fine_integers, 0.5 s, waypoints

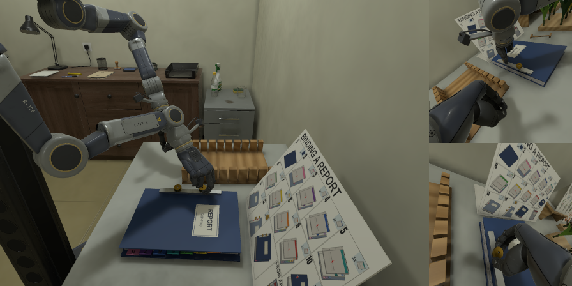R 509 -44 61, 1 1 -100, 73 -68 0, 18, tips 15 30 124, 24 63 125, 7 62 125, -10 42 56, -22 41 51. L 370 144 98, -21 -21 -96, -85 52 7, 0, tips 15 -42 124, 22 -51 126, 4 -49 125, -12 -51 122, -28 -53 109. Base. Camera 519 -672 561, 4 88 -48, 100 -4 1
50853,-4447,6097,-28754,-12521,-159,1764,1480,2964,12409,2357,6258,12490,658,6198,12477,-1016,4199,5626,-2180,4142,5101,36979,14434,9841,14024,-24866,1160,0,1468,-4159,12358,2152,-5131,12554,375,-4927,12502,-1227,-5082,12175,-2774,-5271,10926,0,0,0

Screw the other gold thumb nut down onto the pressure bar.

50881,-4364,6202,-31363,-2329,40,261,1870,4894,11804,2199,5560,12280,609,5296,12104,-1009,4339,5559,-2163,4201,5033,37004,14444,9819,14025,-24866,1153,29,1536,-4443,12317,2131,-4911,12466,381,-4879,12481,-1227,-5078,12177,-2767,-5268,10927,1,-7,-2
